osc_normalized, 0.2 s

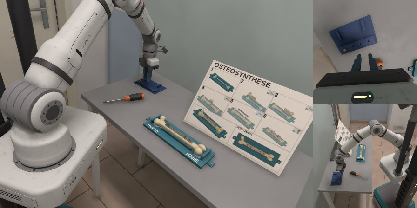R 184 608 75, 1 -1 -100, 78 -63 1, 21. Base. Camera 433 -363 596, -15 82 -56, 96 26 12

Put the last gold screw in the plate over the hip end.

[-0.124, 0.146, -0.006, 0.004, 0.015, 0.361, 0.61, 0.000, 0.000, 0.000]
